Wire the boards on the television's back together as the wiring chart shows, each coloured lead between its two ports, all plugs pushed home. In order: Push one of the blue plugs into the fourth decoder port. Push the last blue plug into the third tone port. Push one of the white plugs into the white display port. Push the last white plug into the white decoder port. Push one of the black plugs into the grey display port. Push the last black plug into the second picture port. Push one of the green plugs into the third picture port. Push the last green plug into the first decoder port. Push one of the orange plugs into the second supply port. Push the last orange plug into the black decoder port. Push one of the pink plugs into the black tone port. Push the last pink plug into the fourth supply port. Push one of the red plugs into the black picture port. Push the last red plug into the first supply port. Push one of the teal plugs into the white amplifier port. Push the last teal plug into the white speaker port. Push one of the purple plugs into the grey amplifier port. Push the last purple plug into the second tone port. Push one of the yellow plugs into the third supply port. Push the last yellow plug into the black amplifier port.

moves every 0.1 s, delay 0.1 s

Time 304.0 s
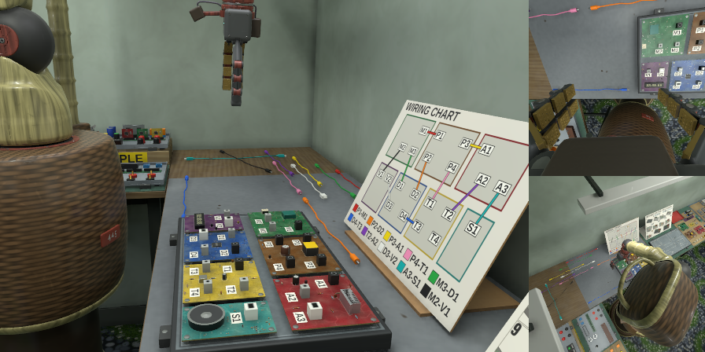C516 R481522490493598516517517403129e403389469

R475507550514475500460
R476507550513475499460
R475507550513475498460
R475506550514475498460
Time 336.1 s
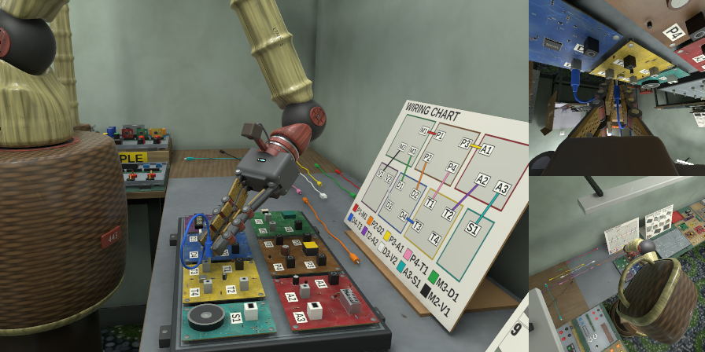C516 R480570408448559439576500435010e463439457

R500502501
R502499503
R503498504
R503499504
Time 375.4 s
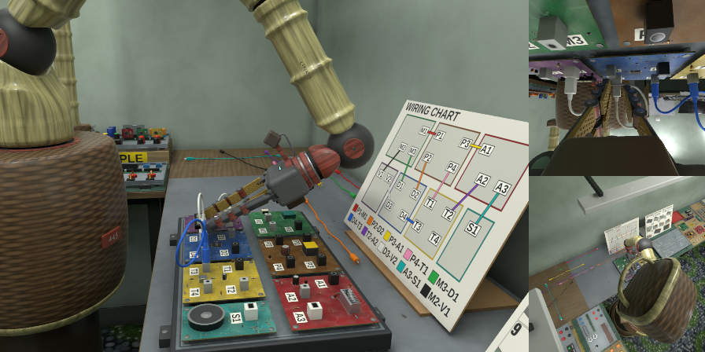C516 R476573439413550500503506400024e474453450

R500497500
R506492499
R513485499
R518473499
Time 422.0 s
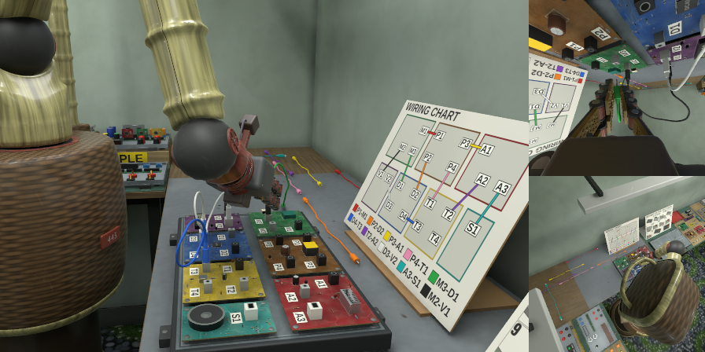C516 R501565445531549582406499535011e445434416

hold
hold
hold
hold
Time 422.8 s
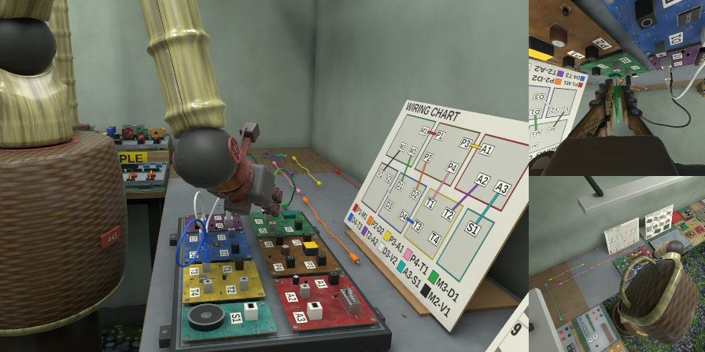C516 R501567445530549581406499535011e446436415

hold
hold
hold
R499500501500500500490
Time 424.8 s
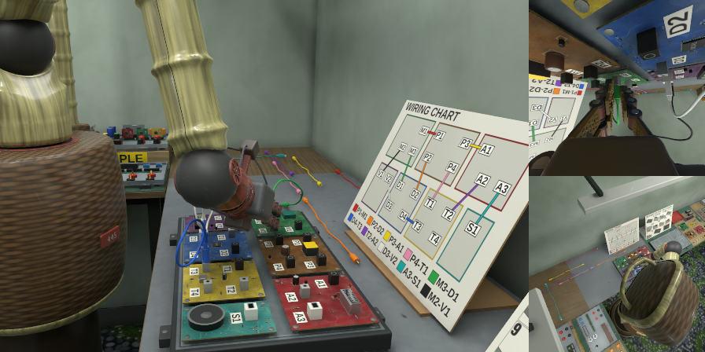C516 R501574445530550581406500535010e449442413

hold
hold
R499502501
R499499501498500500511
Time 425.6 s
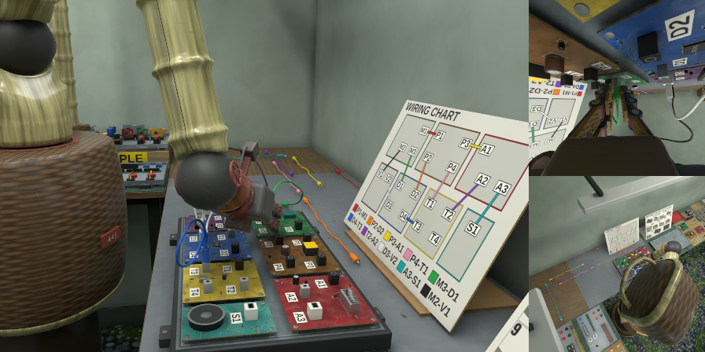C516 R501575445530550581406500535013e449443413

hold
R498497500
R496492494
R494485487
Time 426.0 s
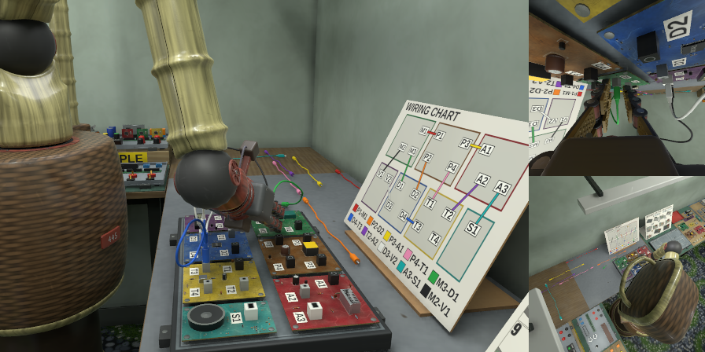C516 R500574445530550581406500535021e449442413

R493473483
R492462483500500500500
R494449487
R496440493500498499500
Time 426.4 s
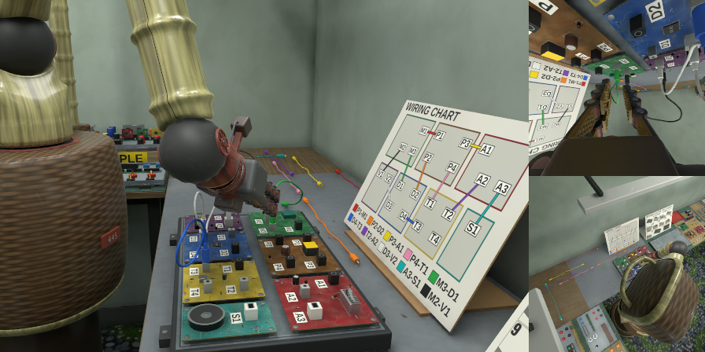C516 R498562437531550581407500536021e442434412

R499440499497491495500
R502446504494483489500
R506455512492478485500
R508463520492475483500
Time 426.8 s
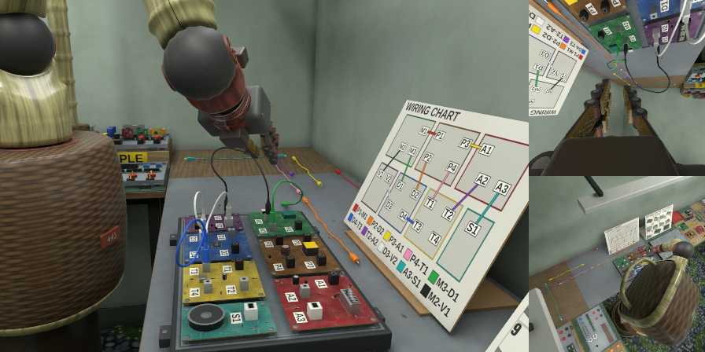C516 R498538437524553581403513520021e434418420

R509473527492473482500
R510482531492473482500
R510491534494473482500
R511495533495473482500
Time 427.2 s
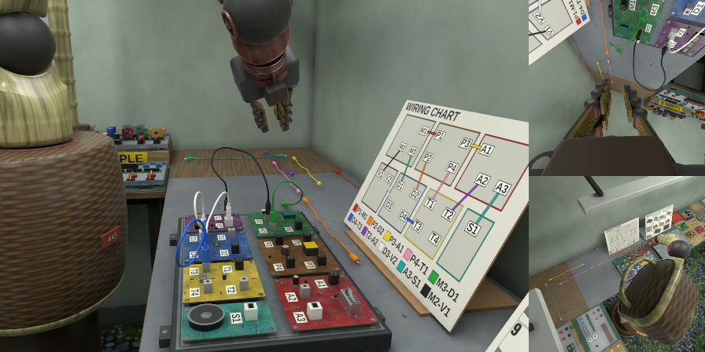C516 R502528449506559580410539478021e434412431

R510497532495473482500
R510497531496473481500
R509497531497473481500
R508498530497473482500
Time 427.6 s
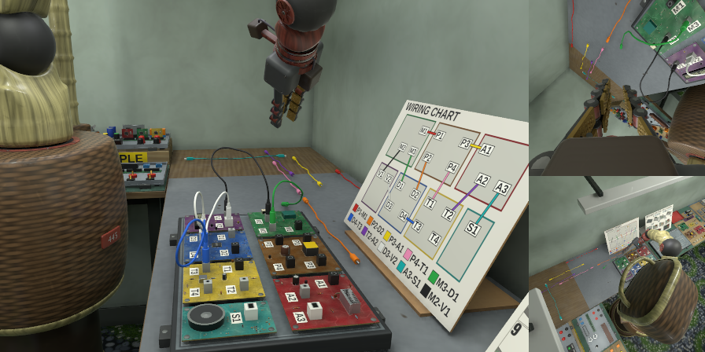C516 R507527463491565575441557443021e440412440

R508500529498472483500
R508503528499472483500
R509506527499472483500
R508509526500472483500
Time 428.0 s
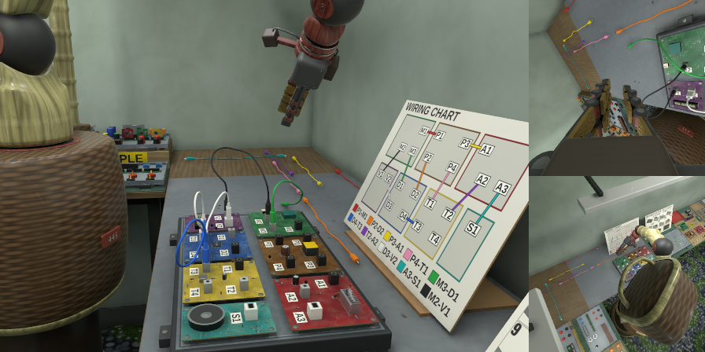C516 R512529475478571566487565425021e445414449

R506513524500471484500
R505516522501471484500
R505518520501471485500
R504521518501471485500
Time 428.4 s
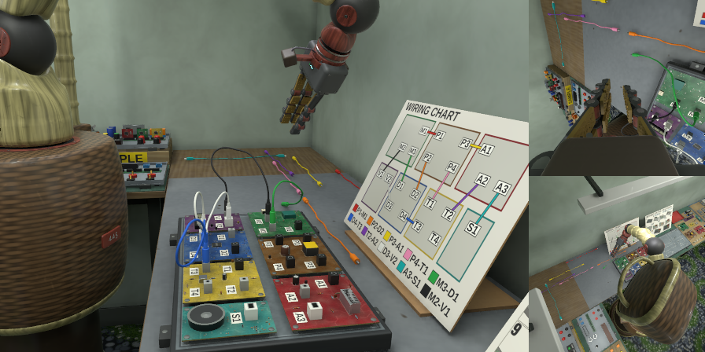C516 R515536486468577555535563431021e452418457

R504523517502470485500
R504524517502470486500
R504525517502470487500
R503526517502470487500
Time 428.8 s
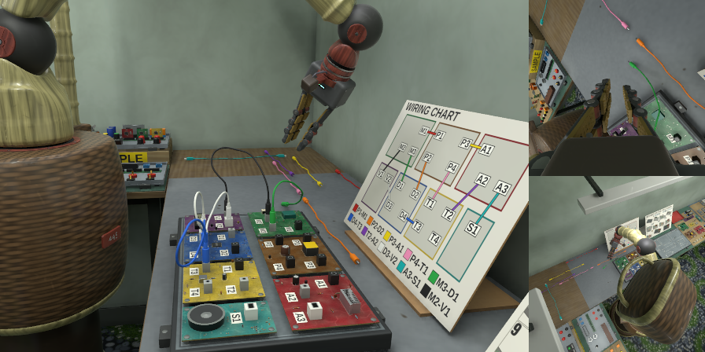C516 R517546494463583541574553459021e458424465

R503528517503470488500
R502528518503470489500
R501532518503470489500
R499534518502472489500
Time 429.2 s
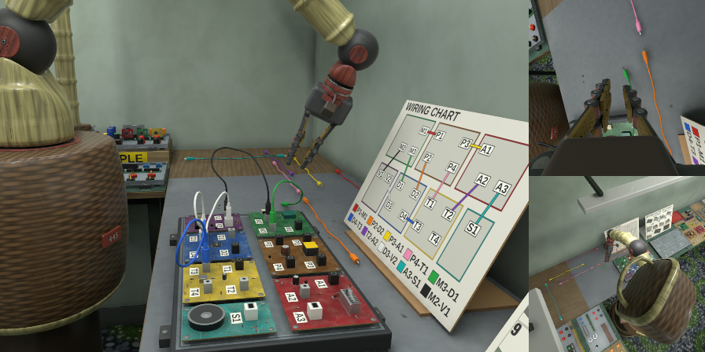C516 R519560502461588527592540500021e463431474

R495535516502478492500
R492533512502485495500
R491527507501493497500
R492520504
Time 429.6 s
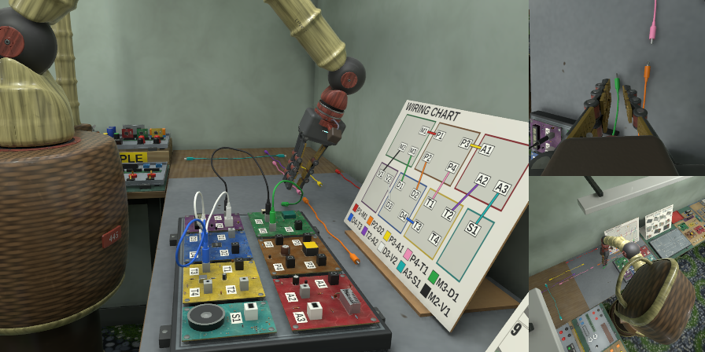C516 R517575508463591518590531529021e466439481

R495509501
hold
R499498500
hold
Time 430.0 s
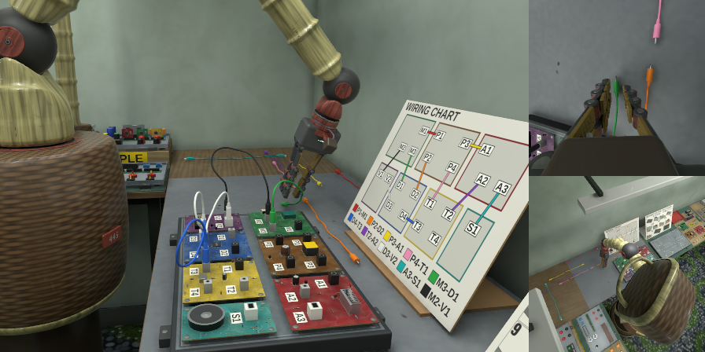C516 R516579509464591518591530529021e467442483

hold
R499498499
R499497498
R498497497
hold
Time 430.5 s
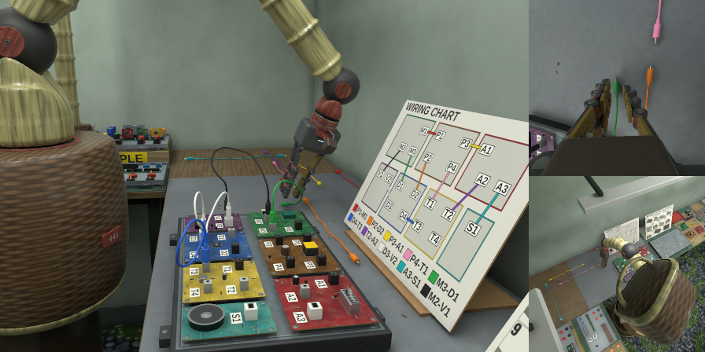C516 R516579509464591518591530529021e467442483

hold
hold
R498500500
R498502500501499499500
R497504501
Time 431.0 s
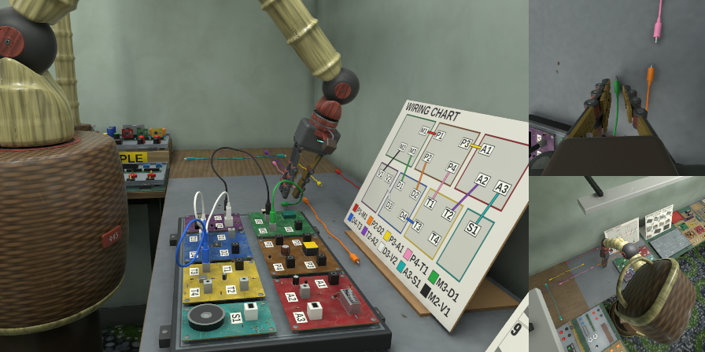C516 R516580509464591518591530529021e467441483

R496505501
R495506501
R496506501
R496505501
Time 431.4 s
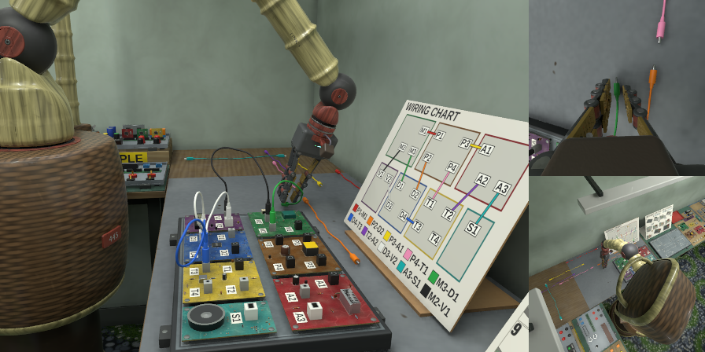C516 R514583510464592519591529530021e467443483

R496505501
hold
hold
R499498499500500500486
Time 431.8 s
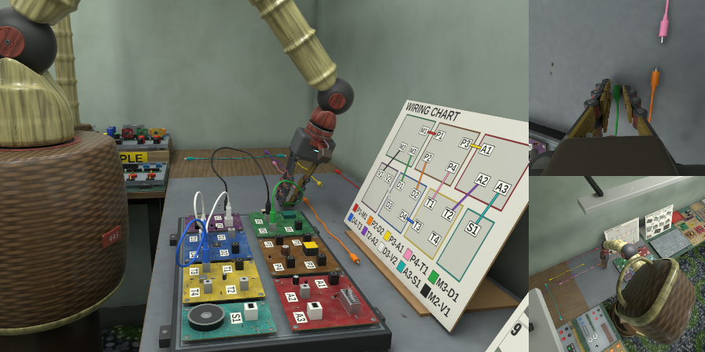C516 R514585510464592519591529530021e468444483

hold
hold
hold
hold
hold
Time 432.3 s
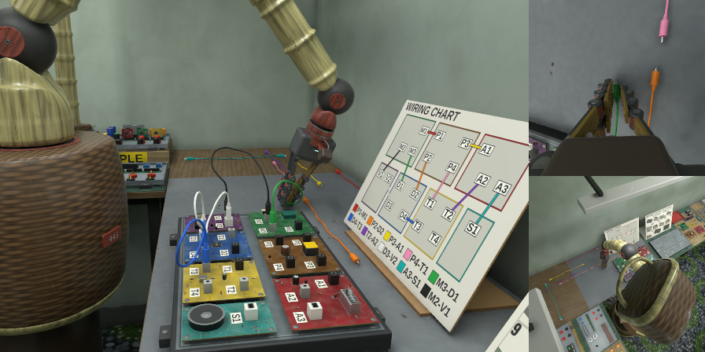C516 R514585510464591519591529530011e468444483

hold
hold
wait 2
R498489498
R498478496
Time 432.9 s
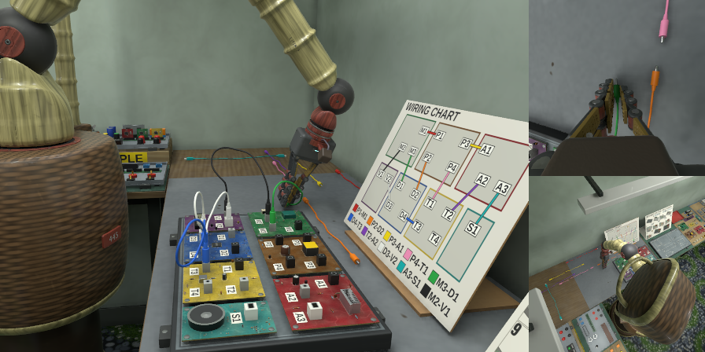C516 R513585510464591519591530530011e468444483

R497466493499502501500
R495458490497506504500
R494451485494512507500
R492449480491517510500
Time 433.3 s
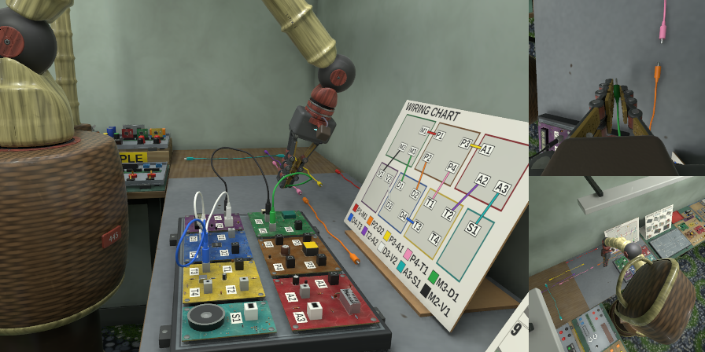C516 R512570507463591518592533523011e463435481

R491449478489521512500
R491450478487523513500
R492452479486523514500
R491454478485523515500
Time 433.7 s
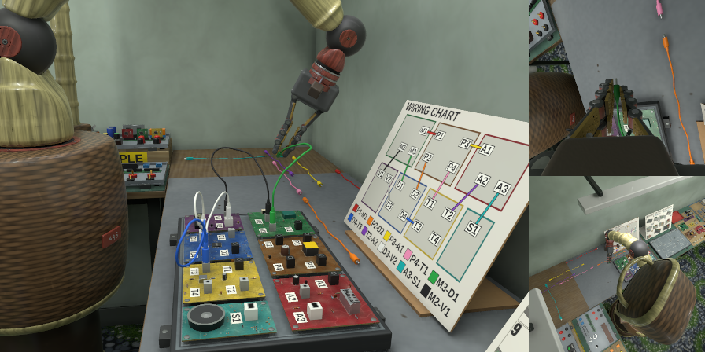C516 R509549498454587516587548487011e457425476

R491458476484523514500
R489462472483523514500
R486469467483523514500
R485476462482522514500
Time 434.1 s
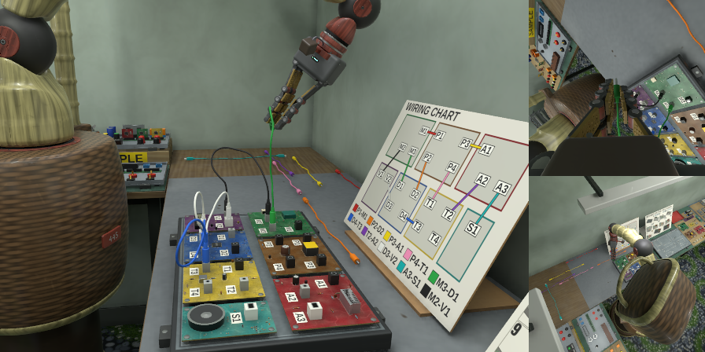C516 R505532487443581514564555447011e455420472

R484485458481522514500
R483493456481522514500
R482498455480521514500
R481500454480519513500
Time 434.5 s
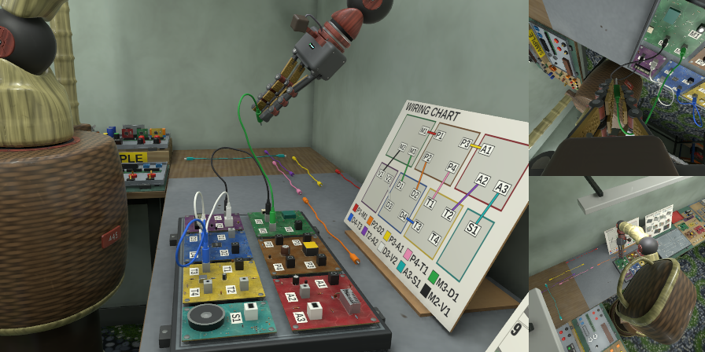C516 R499527469432572514531546416011e456420464

R480503453480518513500
R480507453480518513500
R483521458480517513500
R486537466481515512500
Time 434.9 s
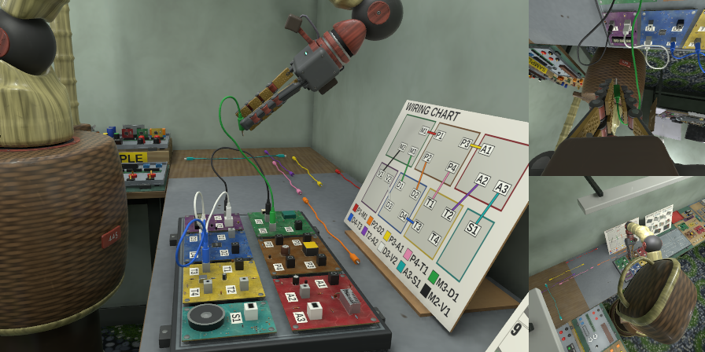C516 R491529449423562515498521402011e459423454

R491551479484511509500
R496557490489507506500
R497555496494503503500
R497548498498501500500
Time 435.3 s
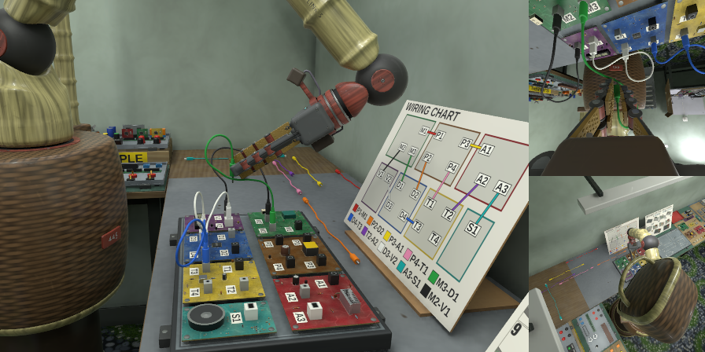C516 R489551441418555515482500402011e468439447

R497535498
R497524498
R498512499
R499503499
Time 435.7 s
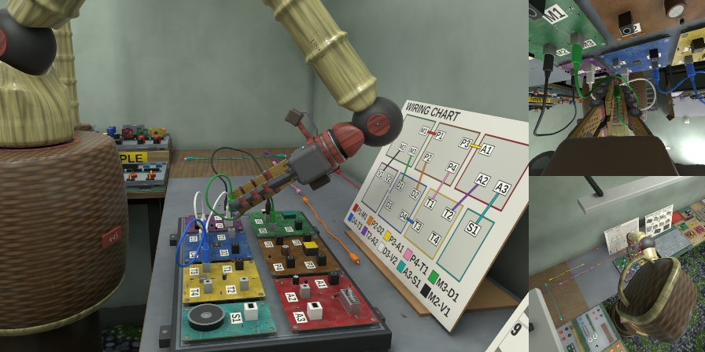C516 R488566440418555515481499402011e474450446

hold
hold
R499499499500500500490
R498500498
R497501496
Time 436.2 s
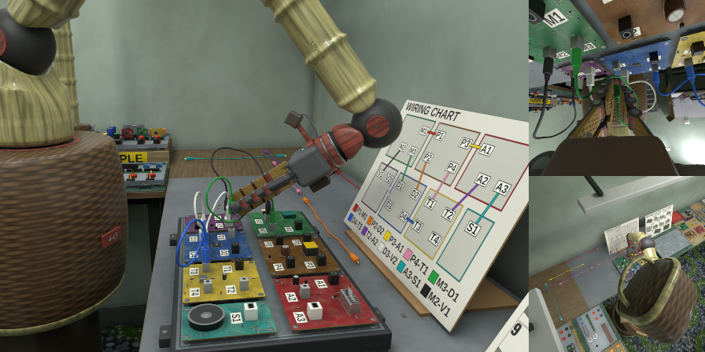C516 R488566440418555515481499402011e474450446

R497502495
R497502495
R497502496499500501500
R497502496
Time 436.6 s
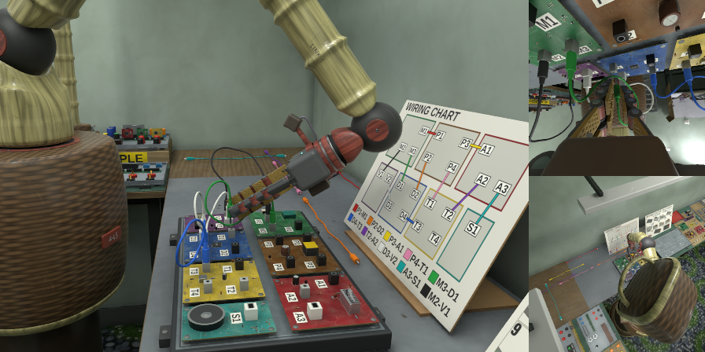C516 R487567439418555515481499402010e474451445

R497502496
R497503496
R498504498
R498504499
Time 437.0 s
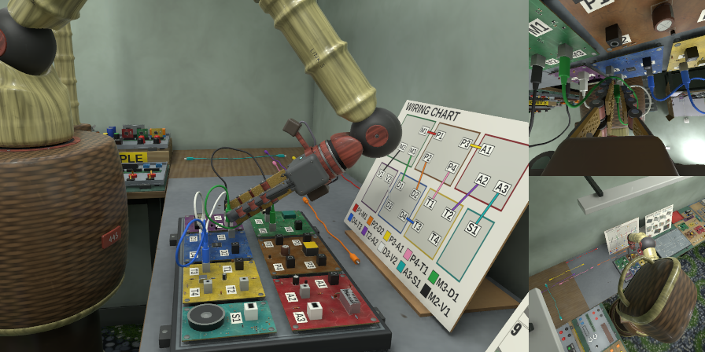C516 R487569437418555515481498402010e475453444

R499504500
R500503500
R502501499
R504499498
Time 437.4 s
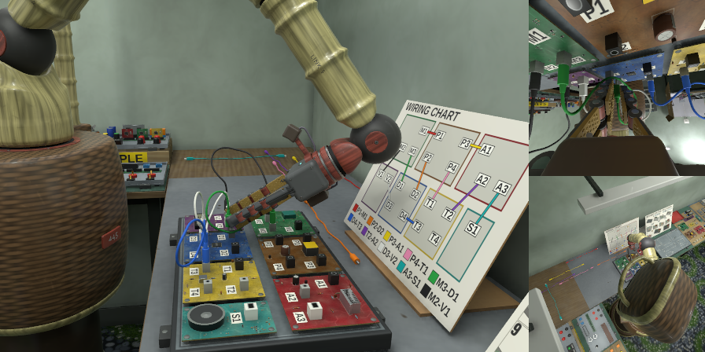C516 R487571437417555515481498402010e475454444

R504498498
R504498499500501500500
R503499499
R501501499
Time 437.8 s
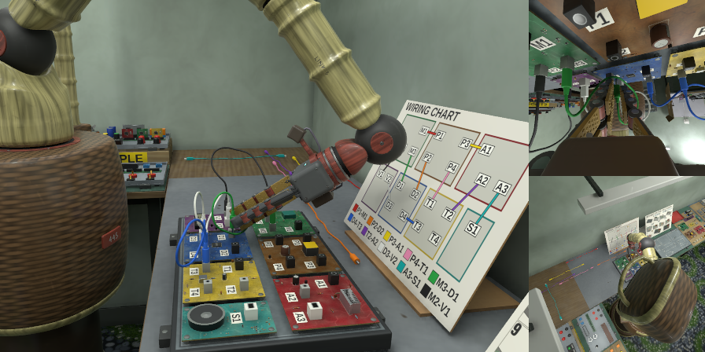C516 R489571437418555515481498402010e476456443

R499503499
R499504499
R498502500
R496500500
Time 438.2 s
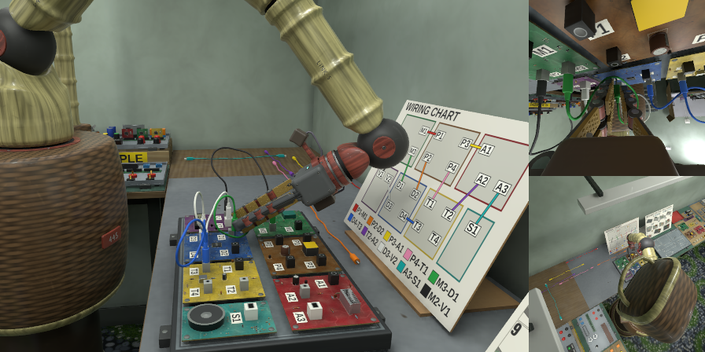C516 R490573437418554515480498402010e477458443

R493499500
R493498500
R493498501
R495497501
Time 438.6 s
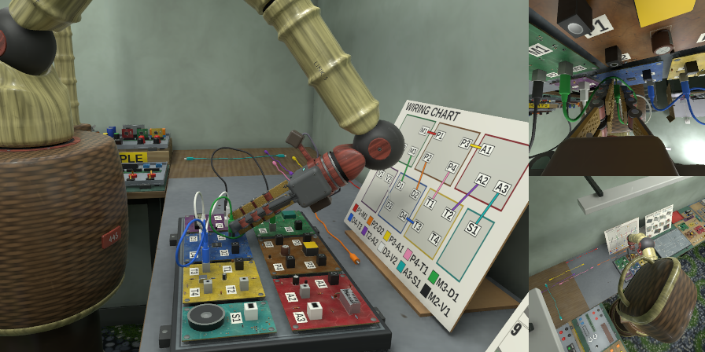C516 R488573437418555515480498402010e476457443

R497495500
R499493499
R499493499
R498492499
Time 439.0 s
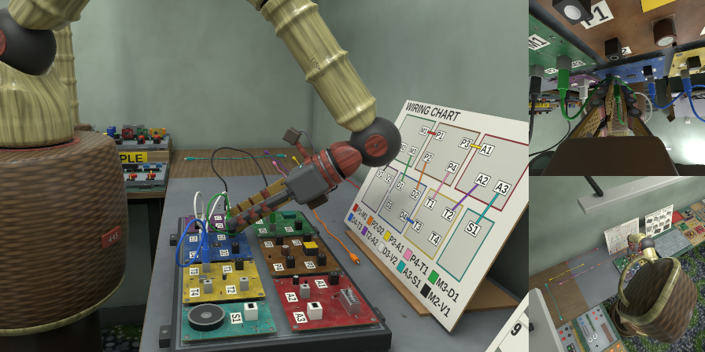C516 R487572437418555515481498402010e475455443

R498492500
R498493500
R499494500
R500494501
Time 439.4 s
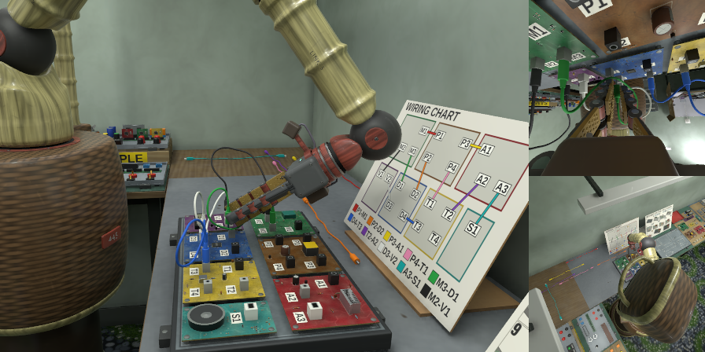C516 R487570437418555515481498402010e475453444

R500494503
R500495504
R501495504
R501495503
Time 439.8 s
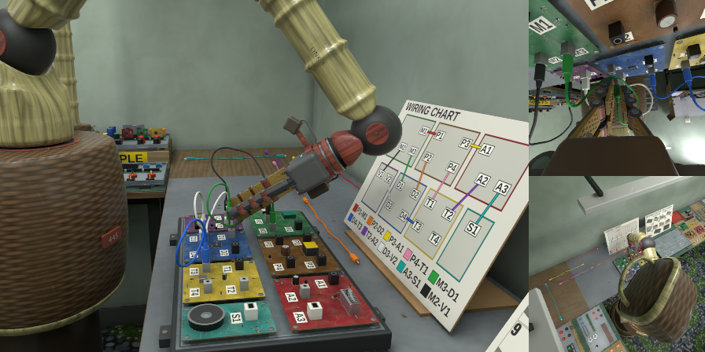C516 R487568439418555515481498402010e474452445

R500495503
R499496502
R499497500
hold
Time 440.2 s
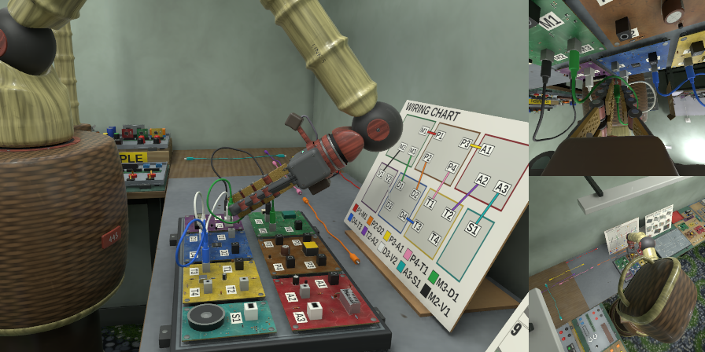C516 R488566440418555515481498402010e474451445

hold
R499499499
R498500498
R497501496
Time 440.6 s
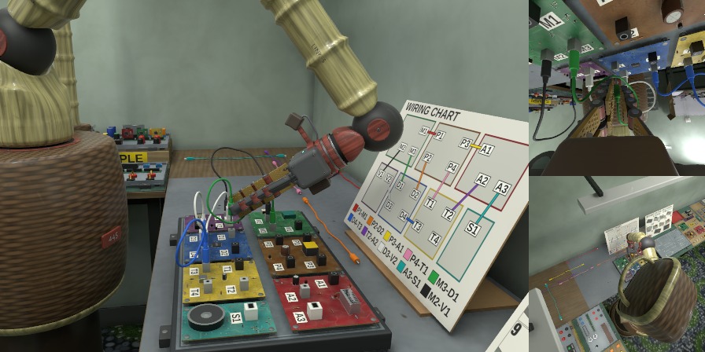C516 R488567440418555515481498402010e474451445

R497502495
R497502495
R497502495500499499500
R497502496
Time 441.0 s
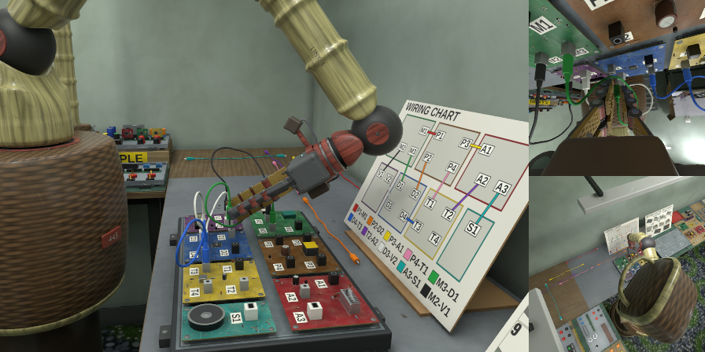C516 R487568438418555515481498402010e474452444

R497502497
R498504498
R499504499
R499504499
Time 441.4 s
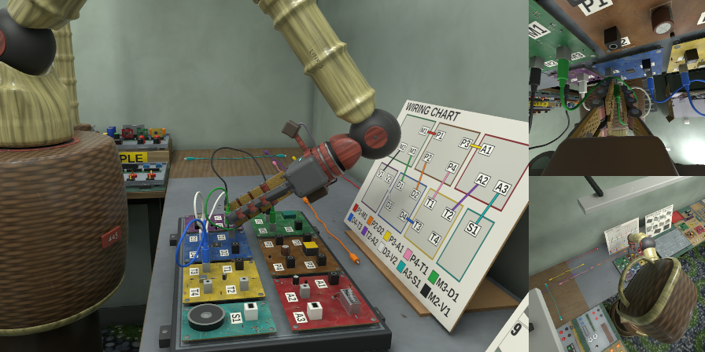C516 R487570437418555515481498402010e475453444

R500503499
R501502499
R503499499
R505498499
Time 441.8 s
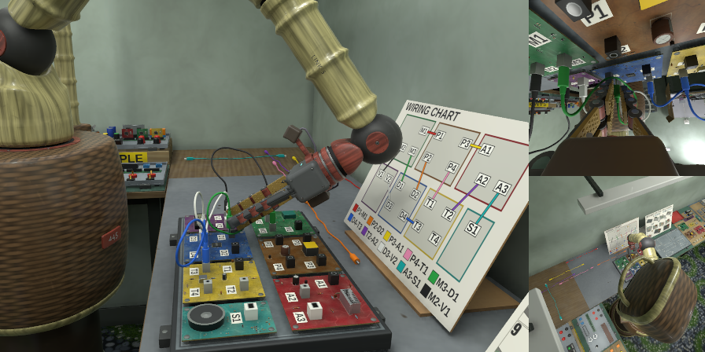C516 R487572437418555515481498402010e475454443

R505498499
R503499498
R501501499
R499503499
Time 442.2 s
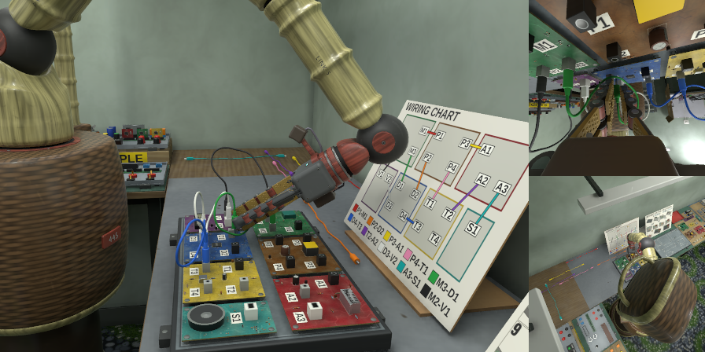C516 R490572437418555515481498402010e476456443

R499504500
R498502500
R496500500
R494499500
